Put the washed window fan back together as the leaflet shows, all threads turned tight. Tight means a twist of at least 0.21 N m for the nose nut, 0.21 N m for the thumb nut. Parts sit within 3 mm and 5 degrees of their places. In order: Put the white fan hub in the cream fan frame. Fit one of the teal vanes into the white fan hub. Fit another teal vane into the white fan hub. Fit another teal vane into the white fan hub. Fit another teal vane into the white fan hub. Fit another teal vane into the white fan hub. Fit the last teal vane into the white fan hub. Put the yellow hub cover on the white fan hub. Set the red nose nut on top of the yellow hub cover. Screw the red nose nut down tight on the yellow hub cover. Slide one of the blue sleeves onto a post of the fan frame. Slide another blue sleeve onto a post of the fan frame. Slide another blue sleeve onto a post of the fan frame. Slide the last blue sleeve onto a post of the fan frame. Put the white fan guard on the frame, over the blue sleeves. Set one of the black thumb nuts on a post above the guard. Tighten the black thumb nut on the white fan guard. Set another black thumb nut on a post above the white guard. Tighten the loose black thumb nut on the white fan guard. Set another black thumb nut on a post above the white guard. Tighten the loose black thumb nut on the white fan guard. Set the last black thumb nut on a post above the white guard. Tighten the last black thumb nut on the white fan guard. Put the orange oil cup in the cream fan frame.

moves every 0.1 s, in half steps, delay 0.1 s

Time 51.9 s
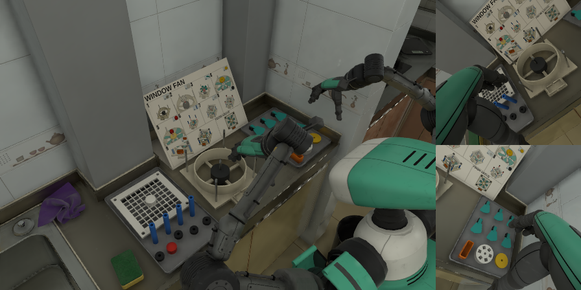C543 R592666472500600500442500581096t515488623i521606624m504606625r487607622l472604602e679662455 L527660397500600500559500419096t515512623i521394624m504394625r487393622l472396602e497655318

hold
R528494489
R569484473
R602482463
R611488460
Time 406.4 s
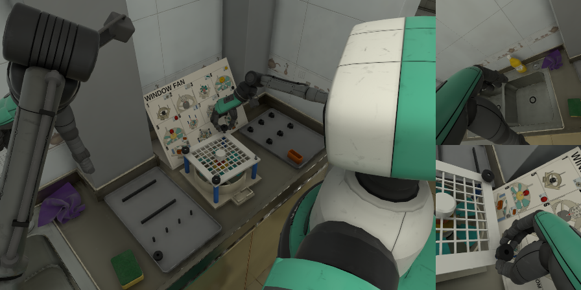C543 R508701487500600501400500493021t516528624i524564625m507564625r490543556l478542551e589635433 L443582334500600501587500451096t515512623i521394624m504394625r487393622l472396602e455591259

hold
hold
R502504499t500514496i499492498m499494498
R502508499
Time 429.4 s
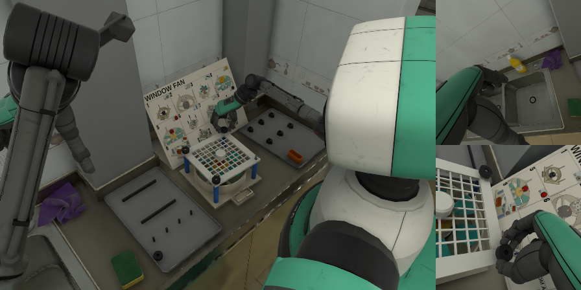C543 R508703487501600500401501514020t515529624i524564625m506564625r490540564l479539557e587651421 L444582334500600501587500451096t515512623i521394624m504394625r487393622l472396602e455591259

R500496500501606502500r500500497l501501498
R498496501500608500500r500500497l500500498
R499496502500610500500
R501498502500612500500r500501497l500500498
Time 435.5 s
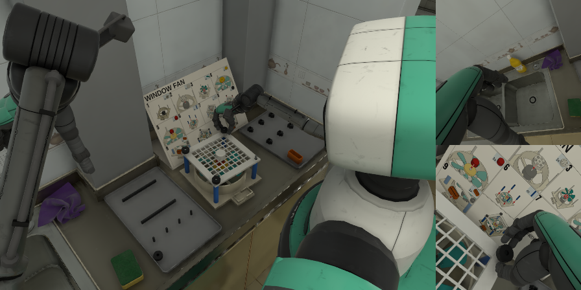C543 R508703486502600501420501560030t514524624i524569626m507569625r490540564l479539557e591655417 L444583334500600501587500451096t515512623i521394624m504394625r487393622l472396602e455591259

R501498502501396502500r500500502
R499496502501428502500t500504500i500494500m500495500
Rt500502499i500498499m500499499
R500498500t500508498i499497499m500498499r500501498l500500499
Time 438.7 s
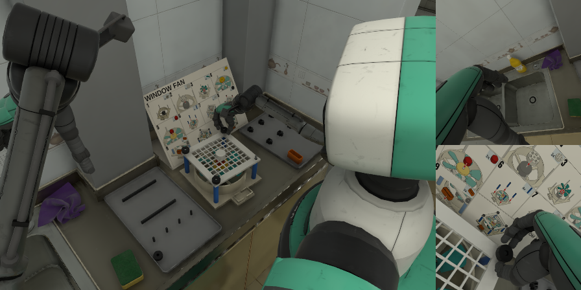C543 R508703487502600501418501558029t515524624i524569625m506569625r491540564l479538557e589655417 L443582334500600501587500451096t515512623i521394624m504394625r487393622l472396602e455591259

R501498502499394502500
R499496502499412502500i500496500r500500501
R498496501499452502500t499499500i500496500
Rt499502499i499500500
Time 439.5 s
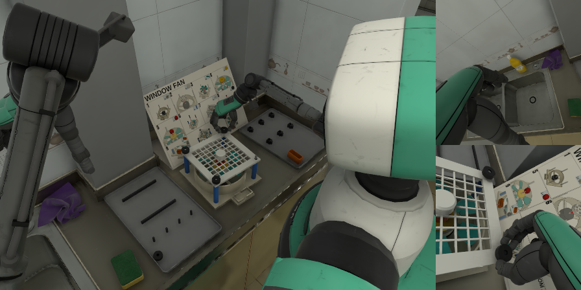C543 R508703487501600500400501504021t515528624i524565625m506565625r490540564l479539558e586649423 L444582334500600501587500451096t515512623i521394624m504394625r487393622l472396602e455591259

R499498498501604502500t501510498i499496499m500496499r500500497l501501498
R499498498499608502500t502512497i499495499m500495499r500500497l500500498
R498498501499610502500t503513496i499494498m500494498r500500497l500500498
R499498502501610502500r500500497l500500498
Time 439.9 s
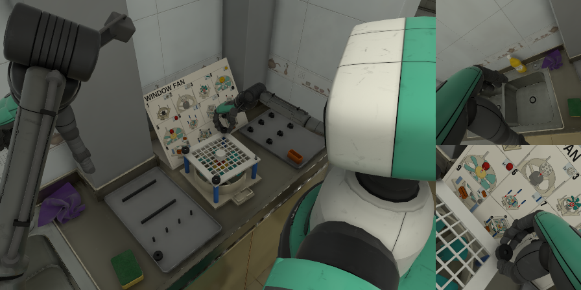C543 R508703487500600500430500572020t514529624i524565625m506565625r490540561l479540555e589658414 L444582334500600501587500451096t515512623i521394624m504394625r487393622l472396602e455591259

R499498502500612500500l500501498
R499498502499614498500r500501498l500501498
R499500502499614498500
R499500502499612498500t503514496r499501498l500501498
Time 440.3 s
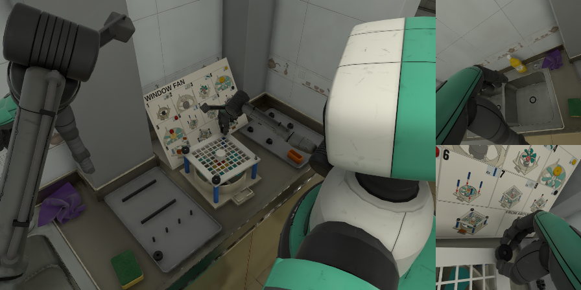C543 R508703487499600500494500600020t515528624i524564625m506564624r490541558l479541553e576663408 L444582334500600501587500451096t515512623i521394624m504394625r487393622l472396602e455591259

R501500502499612498500
R501500502499598498500
R498498501499558496500t504515496i499497499m500497499r500502499
hold
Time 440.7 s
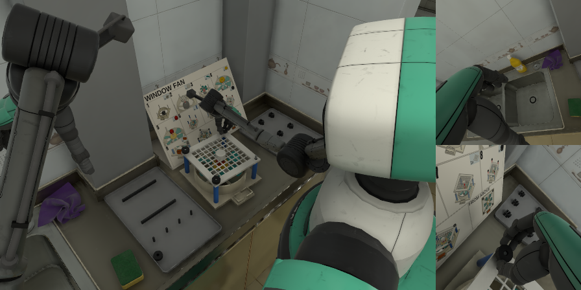C543 R508703486499600501570500572020t514528624i524563624m506563624r490541556l478542551e552655408 L443583334500600501587500451096t515512623i521394624m504394625r487393622l472396602e455591259

R501498502499504498500
hold
hold
R501500502t503510498i499497500m500497499
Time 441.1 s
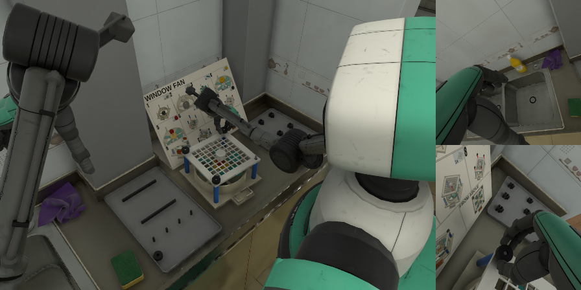C543 R508702486500600501573499569020t514528624i524564624m506564624r490543556l478542551e551655408 L444582334500600501587500451096t515512623i521394624m504394625r487393622l472396602e455591259

R501500502498500501500t501502500i500499500m500499500
Rt500499500i500501500m500501500
R501500502500494500500t500499500i500502500m500502500
R501500502499454498500t500499500i500503500m500503500
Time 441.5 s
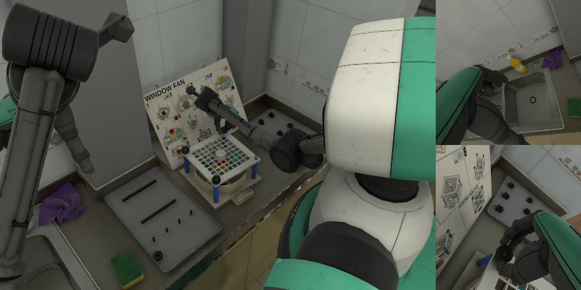C543 R508702487499600501573500569023t514526624i524565625m506565625r490543556l478542551e551655408 L443582334500600501587500451096t515512623i521394624m504394625r487393622l472396602e455591259

R500500500499412498500i500501500e589542490
R502500499499390498500
R503498497500386500500t500500499
R503498497500386500500
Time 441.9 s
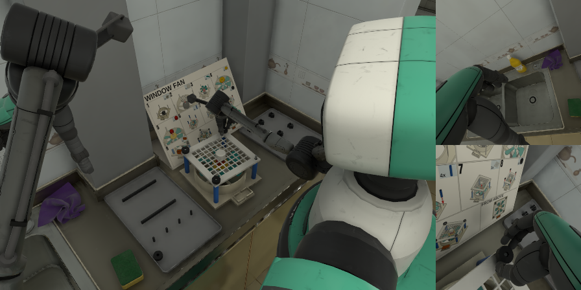C543 R508703487500600500519500598027t514525625i524566625m506567625r490543556l478542551e571662407 L443583334500600501587500451096t515512623i521394624m504394625r487393622l472396602e455591259

R499498498502384499500
R498498499500384500500i500501500m500501500r500499501l500499501
R498498501500386500500t501501501i500499501m500499501r500497510l501497509
R500500500501388502500t501504501i500497501m500496501
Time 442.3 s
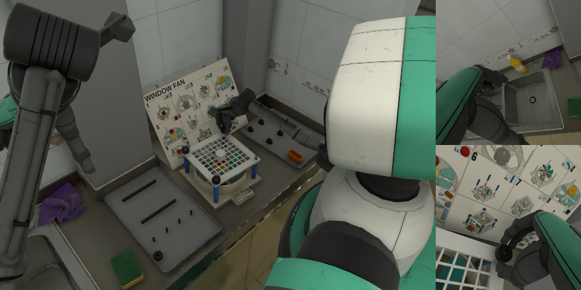C543 R508703487501600500440500580027t514525624i524566625m506567625r490542557l478541552e588658414 L443583334500600501587500451096t515512623i521394624m504394625r487393622l472396602e455591259

R502500499499396502500i500496500
R501496502499432502500t500505500i500494500m500494500
Rt500504499i500497499m500498499
Rt500509498i499496499m500497498r500500499l500501498
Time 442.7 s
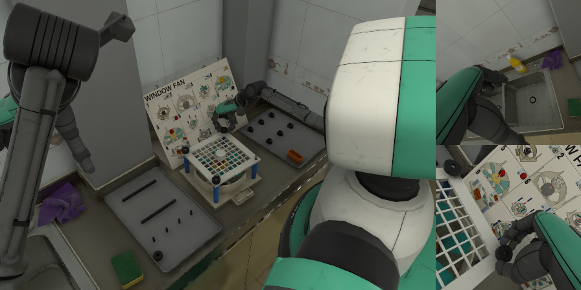C543 R508703487500600501406500534022t515527625i524564626m506564626r490540566l479539560e590651421 L444582334500600501587500451096t515512623i521394624m504394625r487393622l472396602e455591259

R502498499500504500500t500515496i499494498m500495497r500500497l501500497
R502498499500538500500t500516495m500494497l501500497
R500498500500580500500i499491497m500493497r500500497l501500497e508532464
R500498500501604502500m499492497r500500497
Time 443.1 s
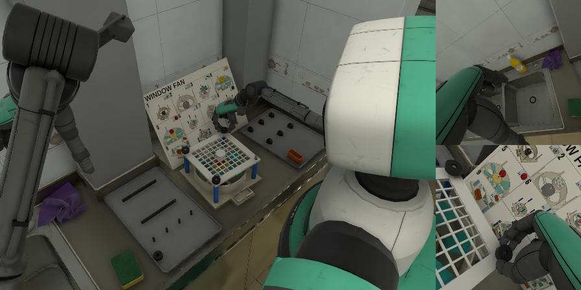C543 R508703487501600500413501549020t515529624i524563626m507564625r490540563l479539557e591654418 L443583334500600501587500451096t515512623i521394624m504394625r487393622l472396602e455591259

R500498500499612502500t502515496l500500498
R501498502500612500500i498492498r500500497l500500498
R501498502500614500500
R501500502500614500500r500501497l500501498
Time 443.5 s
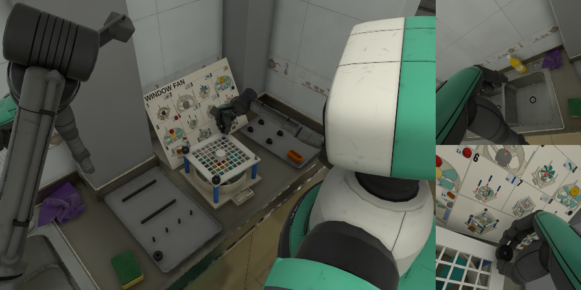C543 R508703487499600500475500597019t515528624i524563625m506563625r490540560l479539554e579662408 L443583334500600501587500451096t515512623i521394624m504394625r487393622l472396602e455591259

R501500502499614498500
R501500502498612499500
R500500500498610499500m500494498r500501499l500501499
R500500500499576496500
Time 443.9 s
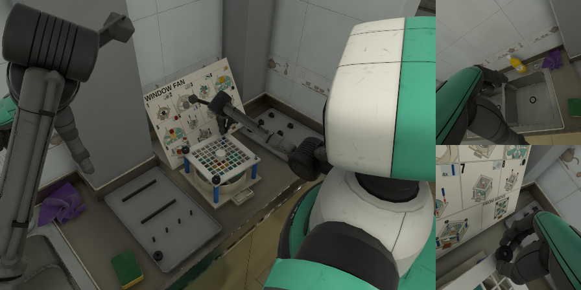C543 R508703487498600500554501584019t514527624i524562625m506563625r490541557l479540553e555658407 L443583334500600501587500451096t515512623i521394624m504394625r487393622l472396602e455591259

R499500498499532496500
R502500499t504516496r499501499l500501499
R502500499
R502500499500500500500
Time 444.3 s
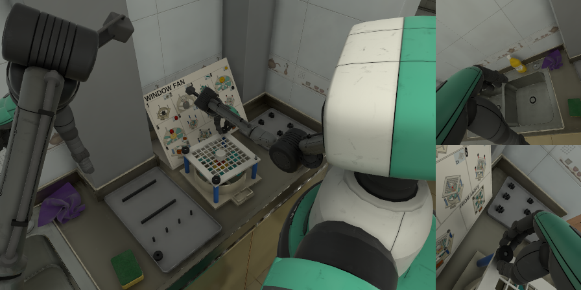C543 R508702487500600500572500569020t514527624i524562625m506563625r490542556l478541551e551655408 L443583334500600501587500451096t515512623i521394624m504394625r487393622l472396602e455591259

hold
Rt502510498i499496499m500496499r500501500
Rt500502500i500499500m500499500r501500500
Rt500499500i500501500m500501500r500499500
R500502500500502500500t500499500i500501500m500502500r500499500
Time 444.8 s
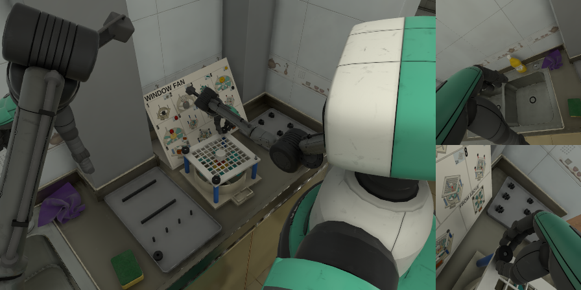C543 R508702487500600501572500569022t515526625i524563626m506563626r490542556l478542551e551655408 L443583334500600501587500451096t515512623i521394624m504394625r487393622l472396602e455591259

R500502500500486500500t500498500i500502500m500502500
R500500500500444500500t500498500i500503500m500503500e561532494
R500498500500408500500t500496500i500504500m500504500
R502496499500394500500t500498500i500504500r500500501l500500501
